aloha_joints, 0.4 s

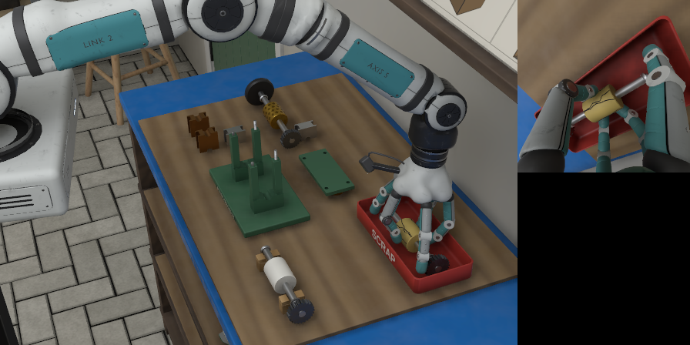R joints -3 73 57 -4 59 -6, 712 21 37, -15 -7 -99, 97 20 -16, 38, tips 0 -27 146, 89 -29 145, 15 21 146, -15 22 146, -89 -30 145. Torso joints 780. Base. Camera 362 -1067 986, 7 81 -58, 99 -12 -6
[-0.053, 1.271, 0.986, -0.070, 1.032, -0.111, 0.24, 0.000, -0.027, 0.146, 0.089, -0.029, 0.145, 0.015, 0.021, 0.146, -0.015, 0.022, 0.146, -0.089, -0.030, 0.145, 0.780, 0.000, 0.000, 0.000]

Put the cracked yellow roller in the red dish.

[-0.054, 1.281, 0.974, -0.071, 1.038, -0.110, 0.14, 0.000, -0.001, 0.131, 0.089, -0.028, 0.146, 0.014, 0.000, 0.137, -0.014, -0.001, 0.136, -0.089, -0.029, 0.145, 0.780, 0.000, 0.000, 0.000]
